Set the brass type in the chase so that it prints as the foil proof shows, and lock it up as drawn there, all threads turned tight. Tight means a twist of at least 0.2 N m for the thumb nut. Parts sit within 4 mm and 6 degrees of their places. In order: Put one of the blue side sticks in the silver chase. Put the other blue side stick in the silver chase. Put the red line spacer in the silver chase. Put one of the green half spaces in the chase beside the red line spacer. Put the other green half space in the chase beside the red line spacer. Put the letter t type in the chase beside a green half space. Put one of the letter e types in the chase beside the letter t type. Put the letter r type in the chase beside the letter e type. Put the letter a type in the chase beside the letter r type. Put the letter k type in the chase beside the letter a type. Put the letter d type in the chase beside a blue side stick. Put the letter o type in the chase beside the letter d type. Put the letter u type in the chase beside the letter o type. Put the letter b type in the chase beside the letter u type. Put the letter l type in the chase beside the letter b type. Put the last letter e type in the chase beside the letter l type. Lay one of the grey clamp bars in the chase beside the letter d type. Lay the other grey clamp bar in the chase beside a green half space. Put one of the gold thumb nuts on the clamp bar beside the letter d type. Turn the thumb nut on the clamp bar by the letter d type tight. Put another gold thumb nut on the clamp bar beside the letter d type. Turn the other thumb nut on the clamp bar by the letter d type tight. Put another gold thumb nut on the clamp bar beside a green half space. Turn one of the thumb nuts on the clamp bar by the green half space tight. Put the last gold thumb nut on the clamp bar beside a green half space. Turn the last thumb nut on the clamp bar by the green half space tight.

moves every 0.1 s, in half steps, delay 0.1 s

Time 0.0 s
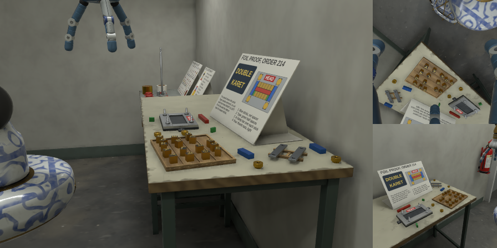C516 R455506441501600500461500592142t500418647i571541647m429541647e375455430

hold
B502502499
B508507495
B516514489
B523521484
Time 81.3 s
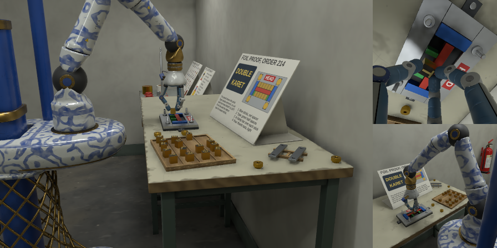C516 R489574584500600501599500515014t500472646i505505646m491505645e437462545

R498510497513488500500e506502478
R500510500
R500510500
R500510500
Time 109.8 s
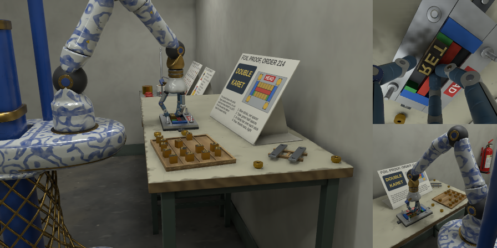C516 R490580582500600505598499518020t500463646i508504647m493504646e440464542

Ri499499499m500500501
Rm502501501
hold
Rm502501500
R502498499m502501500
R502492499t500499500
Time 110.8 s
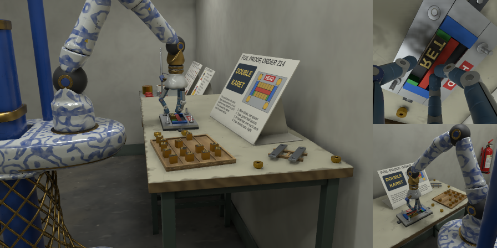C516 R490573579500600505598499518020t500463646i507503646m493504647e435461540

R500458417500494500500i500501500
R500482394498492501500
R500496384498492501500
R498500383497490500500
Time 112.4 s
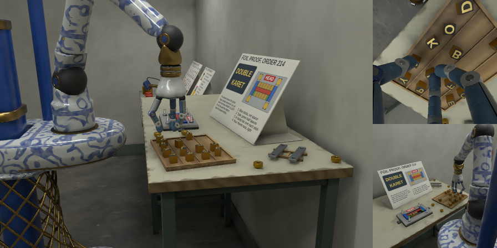C516 R489569486500600501590500544020t500462646i507504647m493504647e428461515

R500536470
R500528490
R500516500497500500500
hold
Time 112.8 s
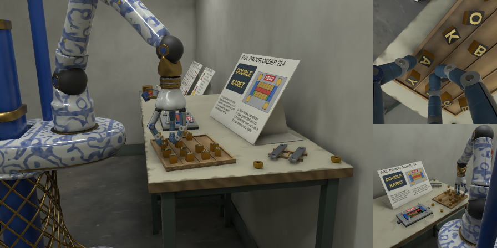C516 R488576482500600500590500545020t500462646i507504647m493504647e431463511

hold
hold
R499506498
R499512498500502500500
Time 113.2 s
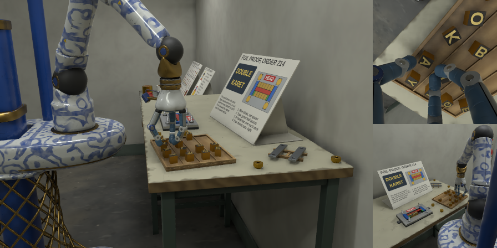C516 R488576482500600500590500545020t500462646i507504647m493504647e431463511

R500520497
R500522500500502500500
R500520500500502500500
R500514500
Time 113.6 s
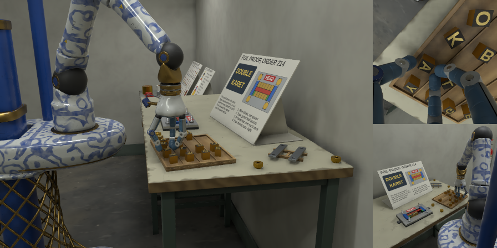C516 R488580482500600500590500543020t500462646i507504647m493504647e433465510

hold
hold
hold
Rt500509500
hold
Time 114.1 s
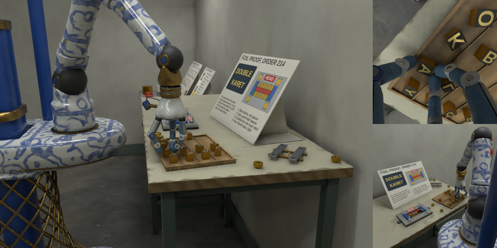C516 R488581482500600500590500543020t500462646i507504647m493504647e433465509

hold
Rt500506500
Rt500507500
Rt500509499
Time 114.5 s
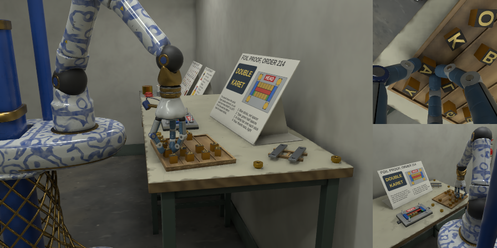C516 R488581482500600500590500543016t500470647i507505647m493505647e433465509

Rt500509498i499498499m501498499
Rt500508497i499496499m501496499
Rt500507495i499494498m502494498
Rt500506494i498492497m502492497
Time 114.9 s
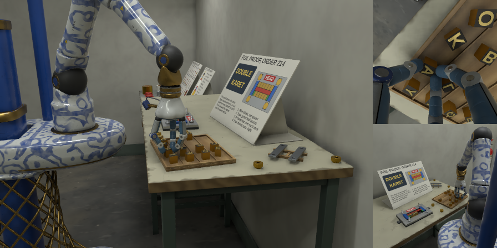C516 R488581482500600500590500543015t500473647i507506647m493506647e433465509

Rt500505495i498491497m503491497
hold
R500496500
R500482500
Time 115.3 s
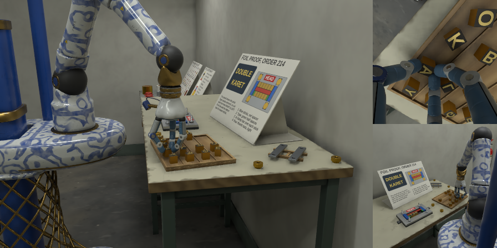C516 R488581482500600500590500543014t500470645i508502646m493503646e433465509

R500462503
R499440526500502500500
R500430553500504500500
R501450587500506500500
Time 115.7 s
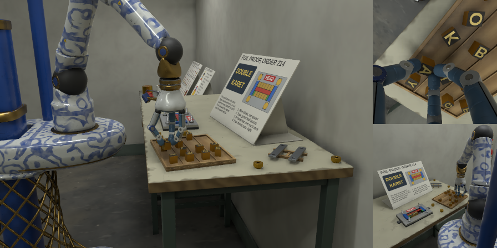C516 R488572485500600500591500542014t500470645i508502646m493502646e428461516

R502478612501508502500
R502494624501512502500
R501498626500514500500
R501500626500514500500
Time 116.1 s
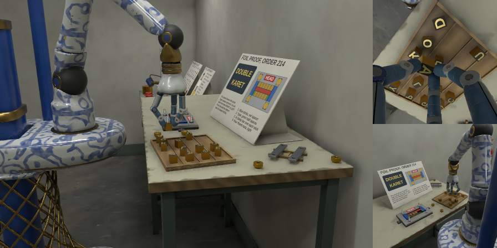C516 R489567505500600500593500537014t500470645i508502646m493502646e424458524

R501500626501514502500
R502502624503514500500
R502500627503514500500
R502500627502514499500
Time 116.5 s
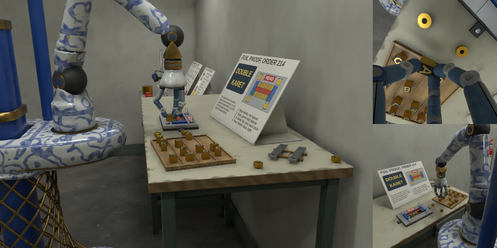C516 R489567535500600499597500525014t500470645i508502646m493502646e423457532

R502500624500514500500
R502500624503512500500
R503502622503510500500
R502512602
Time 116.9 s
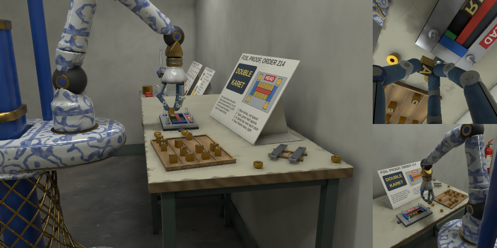C516 R490567558500600499599500517014t500470645i508502646m493502646e427458536

R502524579502504499500e541516514
R501530544
R501528517
R500518503
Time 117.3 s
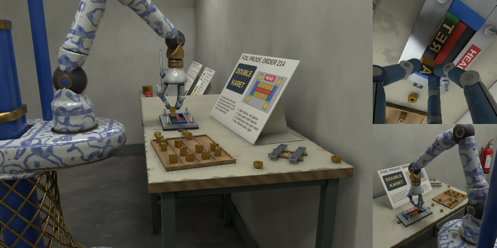C516 R490572576500600500599500513014t500470645i508502646m493502646e436461540

R500506500
hold
hold
R500498500501502494500
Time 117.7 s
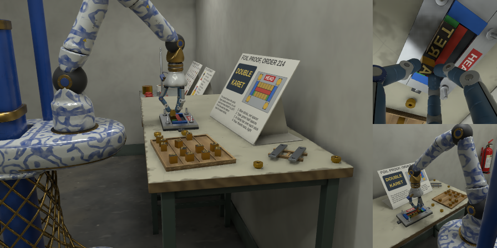C516 R490574576500600500599500514014t500470645i508502646m493502646e436461540

R500500497503506485500
R499500498505506484500
R499502498503502490500
R502506499
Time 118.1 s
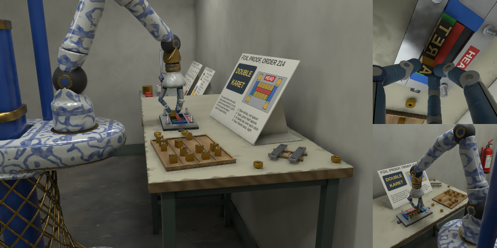C516 R490574576509600502599491510014t500470645i508502646m493502646e432460540

R500510500
R500510500
R500510500
R500510500
